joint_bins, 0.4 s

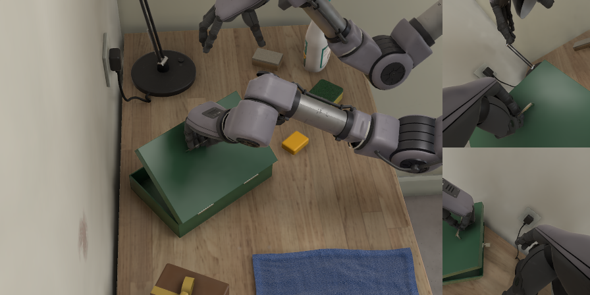R joints 45 -14 97 -14 -105 -2, 613 -191 259, 0 0 -100, 100 0 0, 96, tips 15 -12 123, 26 105 124, 5 106 125, -16 106 122, -40 102 103. L joints 46 -20 69 19 -78 -47, 680 -18 149, 19 -15 -97, -51 83 -23, 0, tips 15 -43 123, 21 -50 125, 5 -49 124, -11 -50 122, -28 -48 110. Torso joints 437. Camera 719 1011 1262, -4 -67 -74, -100 7 0

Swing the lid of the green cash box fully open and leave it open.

128 128 128 128 128 128 255 128 128 128 128 128 128 128 128 128 128 128 128 128 128 128 98 144 184 167 126 124 0 128 128 128 128 130 127 128 128 128 128 128 128 128 130 127 128
